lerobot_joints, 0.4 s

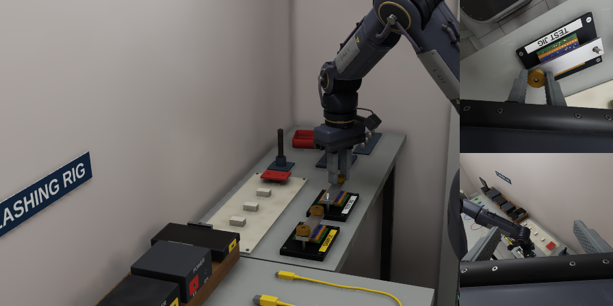R joints 40 -28 33 77 49 83 130, 327 -115 583, 59 70 -41, 77 -64 1, 110. L joints -2 33 22 112 -39 53 19, 405 100 51, 1 0 -100, 52 85 0, 25. Torso joints 424. Camera 69 1428 619, 38 -86 -35, -92 -39 -5
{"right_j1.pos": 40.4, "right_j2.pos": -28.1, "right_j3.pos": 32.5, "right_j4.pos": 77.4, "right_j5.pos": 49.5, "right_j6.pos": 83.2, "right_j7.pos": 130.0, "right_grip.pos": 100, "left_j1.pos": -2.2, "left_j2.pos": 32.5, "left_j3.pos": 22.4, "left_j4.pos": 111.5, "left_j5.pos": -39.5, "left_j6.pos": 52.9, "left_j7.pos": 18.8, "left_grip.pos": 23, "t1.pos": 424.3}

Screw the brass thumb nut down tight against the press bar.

{"right_j1.pos": 40.3, "right_j2.pos": -28.2, "right_j3.pos": 32.4, "right_j4.pos": 77.8, "right_j5.pos": 49.5, "right_j6.pos": 83.1, "right_j7.pos": 129.7, "right_grip.pos": 100, "left_j1.pos": 6.9, "left_j2.pos": 35.6, "left_j3.pos": 34.2, "left_j4.pos": 111.1, "left_j5.pos": -45.8, "left_j6.pos": 57.5, "left_j7.pos": -31.4, "left_grip.pos": 15, "t1.pos": 425.7}
